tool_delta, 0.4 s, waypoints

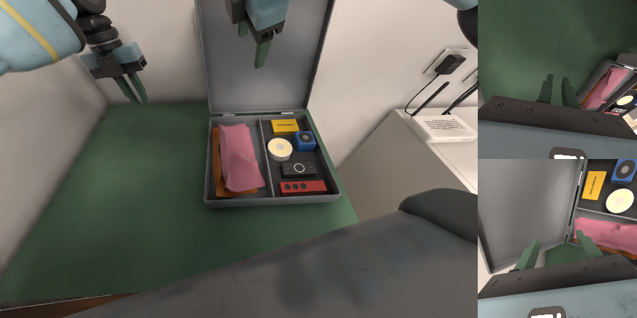R 26 143 392, 1 87 49, 41 44 -80, 71. L -266 272 390, 13 99 -11, 98 -11 15, 18. Base. Camera 414, 0 81 58, 100 0 0

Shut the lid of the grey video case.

R526464492507503464508 L500500500 B500500500
